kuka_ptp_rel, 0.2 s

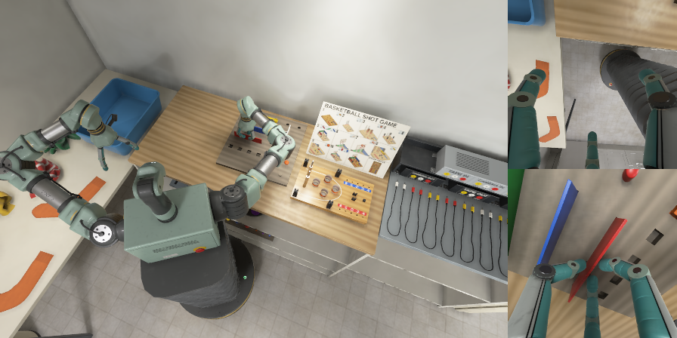R joints 67 50 -65 82 -144 116 23, 541 -374 59, 0 0 -100, -83 55 0, 22, tips 0 -19 145, 17 10 145, -16 9 145. L joints 121 47 -93 115 -105 122 -62, 399 213 329, 0 0 -100, 0 -100 0, 142, tips 0 82 147, 71 -41 147, -71 -41 147. Torso joints 429. Base. Camera -330 -201 1277, 47 -11 -87, -24 -97 0

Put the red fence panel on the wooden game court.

R: PTP_REL {A1 -0.72, A2 -0.12, A3 0.08, A4 -0.25, A5 0.06, A6 -0.91, A7 0.30}
R: GRIP(14.4)
R: SET_thumb({thumb_x 0.0, thumb_y 4.1, thumb_z -0.9})
R: SET_index({index_x -5.2, index_y -3.4, index_z -1.7})
R: SET_middle({middle_x 4.9, middle_y -2.7, middle_z -1.6})
L: PTP_REL {A1 0.01, A2 0.03, A3 0.02, A4 0.05, A5 0.01, A6 0.01, A7 0.03}
